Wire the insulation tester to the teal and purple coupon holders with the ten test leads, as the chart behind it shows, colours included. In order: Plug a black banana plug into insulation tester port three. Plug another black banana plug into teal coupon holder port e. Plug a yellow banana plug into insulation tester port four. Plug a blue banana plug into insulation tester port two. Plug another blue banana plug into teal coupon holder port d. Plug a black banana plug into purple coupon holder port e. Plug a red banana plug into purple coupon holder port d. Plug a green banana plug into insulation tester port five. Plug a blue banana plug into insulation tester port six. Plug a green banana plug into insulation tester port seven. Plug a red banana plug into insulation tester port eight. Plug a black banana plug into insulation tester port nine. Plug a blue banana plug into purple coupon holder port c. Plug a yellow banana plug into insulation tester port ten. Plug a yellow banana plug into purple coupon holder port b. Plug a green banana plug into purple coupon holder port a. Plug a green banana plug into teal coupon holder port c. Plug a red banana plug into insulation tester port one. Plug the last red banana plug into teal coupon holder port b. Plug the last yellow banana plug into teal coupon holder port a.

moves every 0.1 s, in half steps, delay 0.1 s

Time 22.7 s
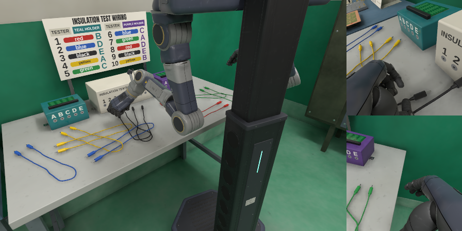C530 R591592562464591482455500589096t515488623i521606624m504606625r487607622l472604602e631586483 L428622476481591536588500547012t517472606i517434608m506456574r490460566l478461559e509595410

hold
hold
hold
hold
hold
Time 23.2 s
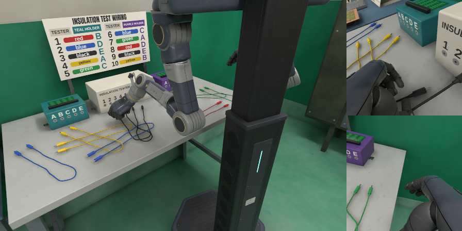C530 R590592562464591482455500589096t515488623i521606624m504606625r487607622l472604602e631586483 L428625477480591536588500547012t517472606i517434608m506456574r490460566l478461559e509594409

L490504510
L484512522500502498500
L482520524
L486524518
L492522508
